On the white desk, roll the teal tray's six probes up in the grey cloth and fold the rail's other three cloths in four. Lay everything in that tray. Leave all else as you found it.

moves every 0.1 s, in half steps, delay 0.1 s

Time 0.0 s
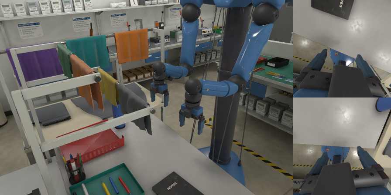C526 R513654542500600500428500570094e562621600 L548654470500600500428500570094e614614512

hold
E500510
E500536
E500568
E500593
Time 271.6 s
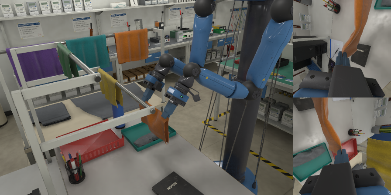C526 R491622489447579468432438460003e570610562 L514623449447579468567562541003e618608480

hold
R498526499504500497500 L497524501502500497500
R496550500506500494500 L493550501504500493500
R493558501 L491558500
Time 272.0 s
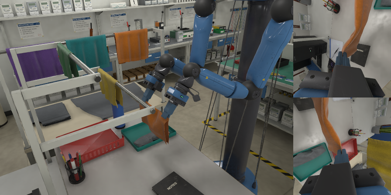C526 R491624489448580469432439459003e570610562 L514624450448579469568561541003e617608480

R491554500 L492554498
R492552498 L492552498
R492548498501500498500 L492548498
R490546497 L490548497
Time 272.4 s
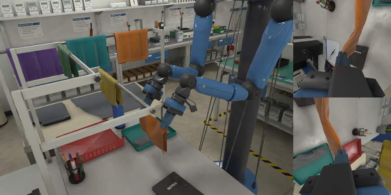C526 R489637489450581470430441458003e571610563 L512637449450581470569559542003e618608480

R489546496 L489548496501500498500
R489548496 L487546495
R489546496 L489544496
R487542495 L490544494
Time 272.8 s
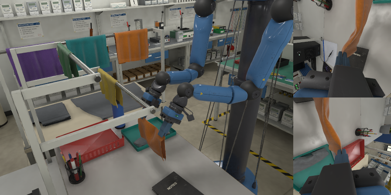C526 R486647488450582471430442458003e570610563 L509648448450581470569558542003e617608479

R488540493 L488542493
R488540493 L488540493
R488540493 L488538493
R486538492501500498500 L486536492501500498500
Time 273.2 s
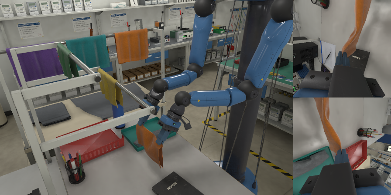C526 R483657486450582471430442458003e569610561 L506657447450581470569558542003e614607479

R488534493 L486532492
R493520496 L491520495
hold
hold
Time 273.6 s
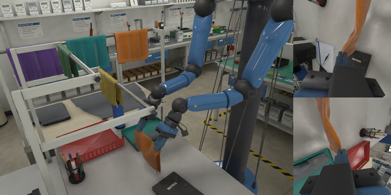C526 R481664485451582471430443458003e566609559 L504664445451582470570558543003e611606478

hold
hold
hold
hold
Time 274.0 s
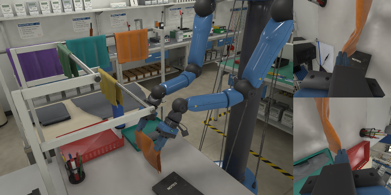C526 R481664485451582471430443458003e566609559 L504664445451582470570558542003e611606478

hold
hold
hold
hold
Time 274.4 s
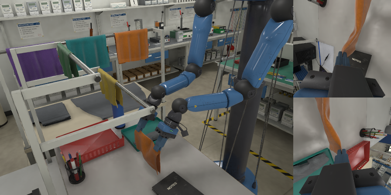C526 R481664485451582471430443458003e566609559 L504664445451582470570558543003e611606478

hold
hold
hold
hold
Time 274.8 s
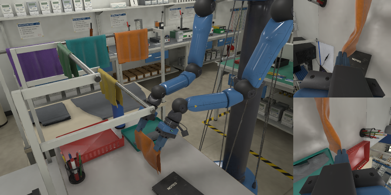C526 R481664485451582471430443458003e566609559 L504664445451582470570558543003e611606478

hold
hold
R504506500 L505506498
R510512499 L511512497
R513514498 L514514496
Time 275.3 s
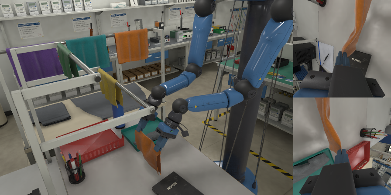C526 R482665485451582471430443458003e566609559 L504665445451582470570558543003e611606478

R513512498 L514512499
R513512501 L514512499
R515512502 L513512501
R514512503 L514512503
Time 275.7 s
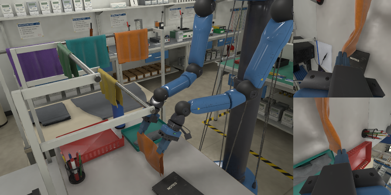C526 R484667485451582471430443458003e567609559 L507668445451582470570558543003e614607478

R513512505 L516512504
R514510508 L515510506
R516508509 L515510506
R517508510 L517510510
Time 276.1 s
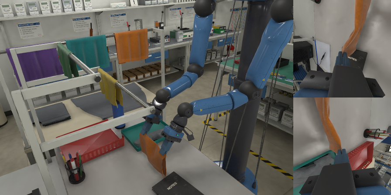C526 R487670486451582471430443458003e569610561 L511670446451582470570558543003e616608479

R519510511 L521508512
R521508512 L521508512
R521506512 L521508512
R523508513 L523508513
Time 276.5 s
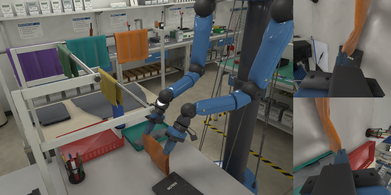C526 R492672488451582471430443458003e572610564 L515672448451582470570558542003e621609480

R524506514 L523506513
R524506514 L525508512
R524508514 L526508515
R525508516 L526506515
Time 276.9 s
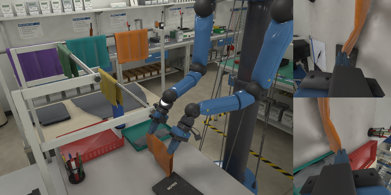C526 R497674491451582471430443458003e576611568 L520674451451582470570558543003e626610481

R525506516 L524506515
R526508515 L524508515
R524508514 L524508514
R522508514 L524508514
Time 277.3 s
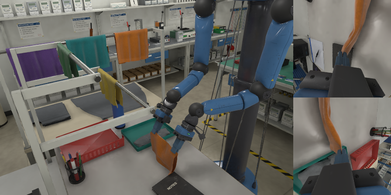C526 R502675494451582471430443458003e580611572 L526676454451582470570558543003e631611482

R523508513 L523508513
R523508513 L523510513
R520508513 L520508513
R518508512 L518508512
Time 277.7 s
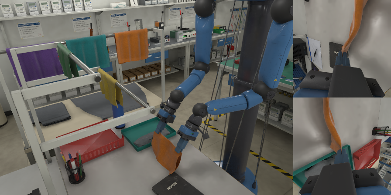C526 R507677497451582471430443458003e583611576 L531678457451582470570558542003e636611483

R519510511 L519510511
R517510510 L517510510
R517512510499500502500 L517510510499502502500
R517512510 L517512510
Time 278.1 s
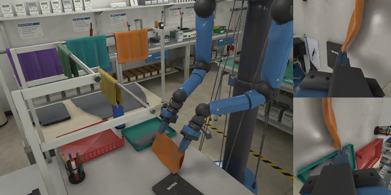C526 R511679500450582471430443458003e585611580 L535680459450582470570558542003e640611483

R517510510 L517512511
R517512511 L517512511
R517514511497500501500 L517512510
R517514510 L517514510499500502500
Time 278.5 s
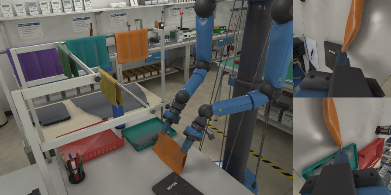C526 R515682502450581470430442458003e587610583 L538682462450581470570559542003e644611484

R517514510 L517516511
R519516511 L519518511
R521518512499500502500 L518516512499500502500
R519518511 L518518512
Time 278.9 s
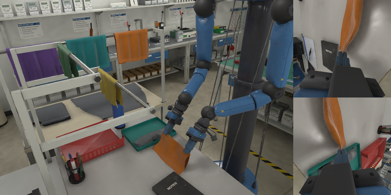C526 R519686504449581469431441459003e588610585 L542686464449580470569560541003e647611484

R518518512 L519520511
R520520513 L521520512
R519520511499500502500 L519520511499500502500
R519520511 L518520512
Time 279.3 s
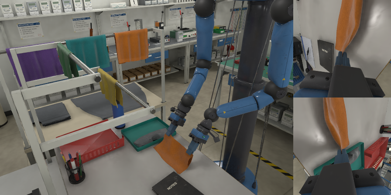C526 R523690507449580469431440459003e589609588 L546690467448580469568560541003e649611483

R519520511 L518520512
R518520512 L517520510
R517518511 L517520510499500502500
R517516510499500502500 L517516511
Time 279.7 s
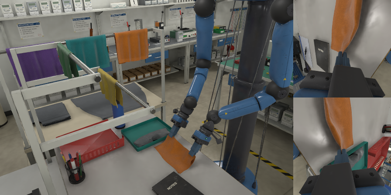C526 R527694509448580469432439459003e589609590 L550695469448579469568561541003e651611483

R516516509 L517516510
R516516509 L516514509
R514514508 L513514510
R514514508 L513514510
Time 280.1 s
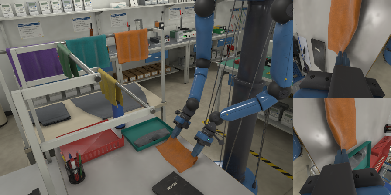C526 R531698511447579469432439460003e588609592 L554698471447579468567562540003e653610482

R514512508 L514512508
R513512510 L514512508
R513512510 L512512507
R512512507 L512512507
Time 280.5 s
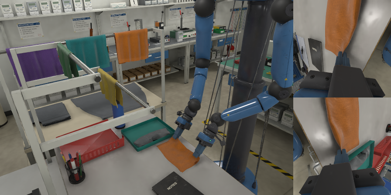C526 R533701513447579468432439460003e588609593 L557701473447579468567562540003e653610481

R512510507 L512512507
R510510506 L510510506
R510510508 L510510506
R507506504
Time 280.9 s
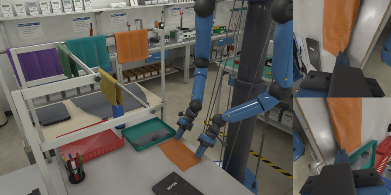C526 R536703515447579469432439460003e587608594 L559704474447579468567562541003e653610481

hold
hold
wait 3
L499500502
R498500499
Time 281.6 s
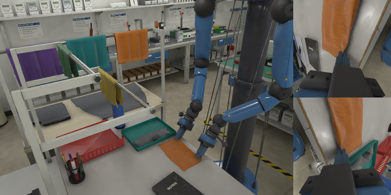C526 R537704515447579468432439460003e587608594 L560704474447579468567562541003e654610481

L500500500
hold
hold
R502500501500500500510 L500498500500500500510
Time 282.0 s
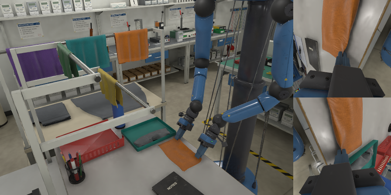C526 R536704515447579468432439460003e587608594 L559704474447579468567562541003e653610481

R502498501500500500508 L500498500500500500508
R500496500 L502496501
R500496500500500500513 L502496501500500500513
hold
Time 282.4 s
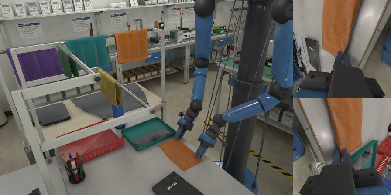C526 R536703515447579468432439460011e587608594 L560704475447579468567562541013e654610481

R502498501500500500506 L500498500500500500506
R503496502 L503496502
R507496504 L507498504
R510498506 L510498506
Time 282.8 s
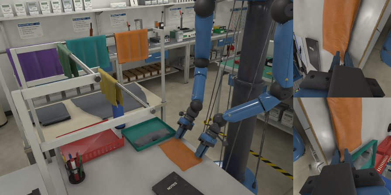C526 R537703515447579469432439460017e587608595 L560703475447579468567562541017e654610480

R514498508 L514498508
R516498509 L516498509
R515498510 L516498509
R513498510 L513498510
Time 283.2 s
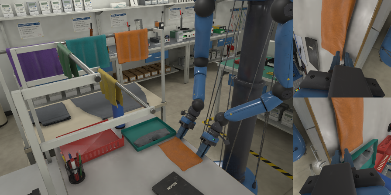C526 R540702517447579468432439460017e586608597 L563703476447579468567562541017e657610479

R510498506500500500503 L511498509500500500503
R510494503 L509494505
R507490504501500498505 L505490503501500498505
R505484503 L505484503
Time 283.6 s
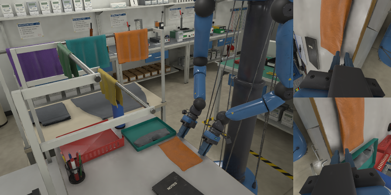C526 R542701518447579469432439460022e585607599 L565702478447579468567562541017e658609478

R503478502501500498500 L505478503501500498506
R503472502 L503472502501500498500
R503470502501500498504 L502470501501500498500
R503468504502500497500 L502470501501500498500
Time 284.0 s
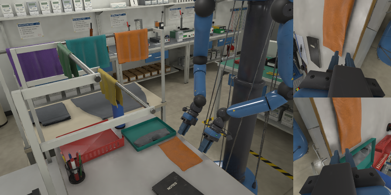C526 R543696519448580469431440459026e585606603 L566697479448580469568560541024e661608477

R500468500502498497500 L502468501503498499504
R501470498504494497500 L502468501507492499500
R502470497508492498504 L501470498509484500500
R498468495509490496500 L500468496511480501500
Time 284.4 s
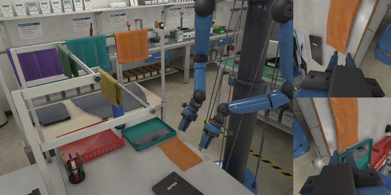C526 R544689519451582470431443456030e587605606 L567690479450581470567558546028e665607476

R496466491509488496500 L502466497512480502504
R495466488509488496500 L503466495512480502500
R494466485509488496504 L502464492512480502500
R494464483509490496500 L500464491512480502500
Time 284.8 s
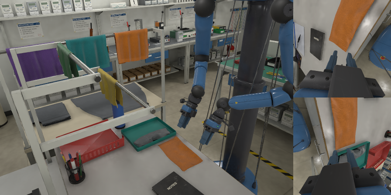C526 R543682517457586472434449446034e589604606 L567683478454583470558554561032e667607476

R492462482509490496500 L501462489511480504503
R489460478508488493500 L501460487511480504500
R489460475508488493503 L501460487512482502500
R488458473509490496500 L501460487511482501500
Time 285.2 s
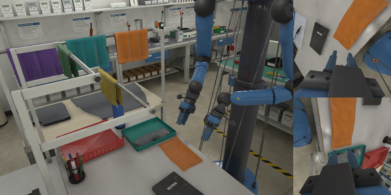C526 R541673512463589474437455437037e591606602 L567674475456585471546549574035e670606478

R486458472509490496500 L502458485511480501504
R483456468509488496500 L503456483512480502500
R484454466509488496504 L501454482512480502500
R483452465509490496500 L499452481512480502500
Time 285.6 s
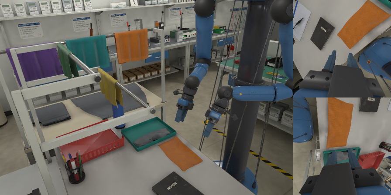C526 R538664506468592477441462429041e589608594 L568665472459587473534542584039e671606480

R482452463509490496500 L499452481512480502504
R479452459509488496500 L500452479511480501500
R478450458509488496503 L499450477511480501500
R478446458509490496500 L499448477511480504500
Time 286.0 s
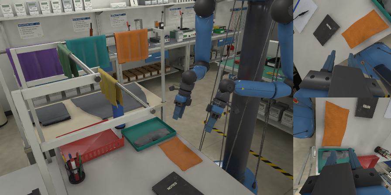C526 R534653497472594481447469421044e584611582 L568654467461589475520535592043e671606484

R477446455509490496500 L499448477511480504503
R476446452509488496500 L498446474512482502500
R477448455509490496500 L497448476511482501500
R483466472505494496500 L499468486
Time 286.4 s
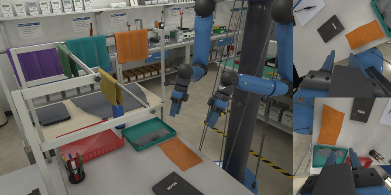C526 R528641488477596486453476415044e577611566 L568642462463590478506526596046e667607487

R493488492501498498503 L498490495502496501500
L500498500
L501498503500500500500
hold
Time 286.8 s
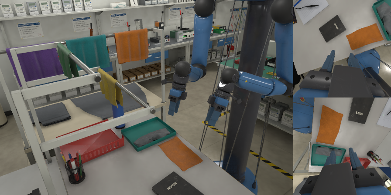C526 R527639485478597487454478414047e574610560 L567639461463590478502524597046e665608488

hold
hold
hold
hold
